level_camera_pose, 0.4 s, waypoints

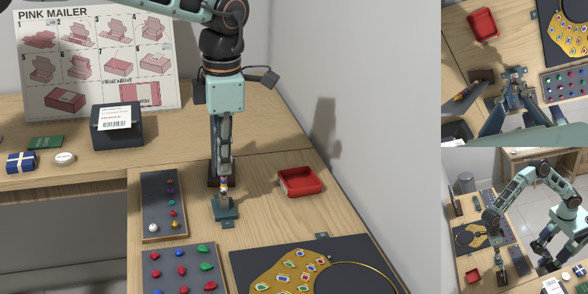R -5 476 721, 0 100 -1, 17 -1 -99, 11. Base. Camera 594, -1 52 85, 100 2 0
R499619430500600499517499401011 B500500500

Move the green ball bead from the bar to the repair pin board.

R498605431499600499517499401006
